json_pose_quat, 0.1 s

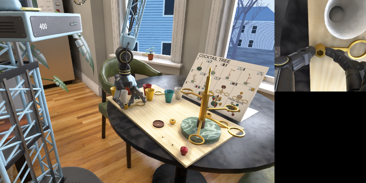R 357 301 43, 0 0 -100, 76 65 0, 17, tips 0 -22 175, 30 109 169, 0 19 177, -30 109 168. Base. Camera 531 -562 513, -11 91 -41, 99 12 -1
{"arm": {"position": [0.357, 0.301, 0.043], "rotation": [0.002, -0.418, -0.909, 0.002], "gripper": 0.017, "thumb": [0.000, -0.022, 0.175], "index": [0.030, 0.109, 0.169], "middle": [0.000, 0.019, 0.177], "ring": [-0.030, 0.109, 0.168]}, "base": [0.000, 0.000, 0.000]}

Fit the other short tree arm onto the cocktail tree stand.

{"arm": {"position": [0.357, 0.301, 0.051], "rotation": [0.002, -0.416, -0.909, 0.001], "gripper": 0.003, "thumb": [0.000, -0.002, 0.167], "index": [0.030, 0.101, 0.174], "middle": [0.000, -0.012, 0.161], "ring": [-0.030, 0.101, 0.173]}}
